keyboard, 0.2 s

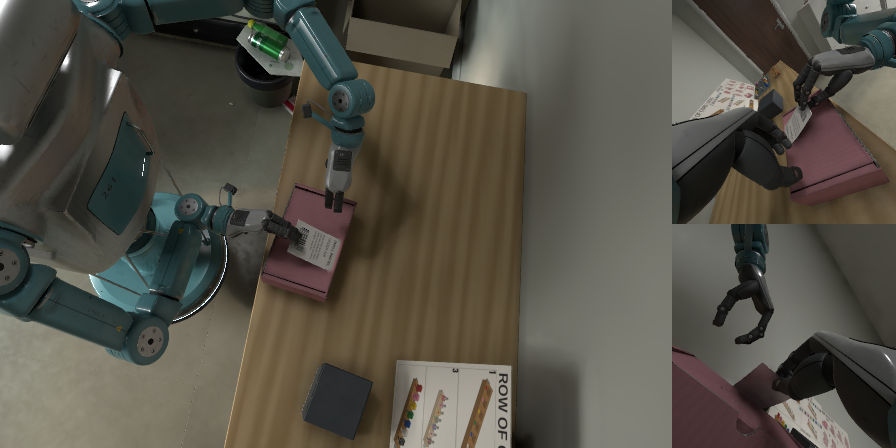R -9 999 290, 86 42 -27, 40 -91 -13, 0, tips 15 43 124, 20 53 125, 5 54 125. L 72 976 380, 0 99 -10, 6 10 99, 31, tips 15 -24 124, 21 -69 125, 4 -70 126. Base. Camera 1919, 8 95 30, 100 -8 0

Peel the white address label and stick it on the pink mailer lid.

R> a5 f12 w1 i2 j4 L> a4 f7 s41 i2 e4
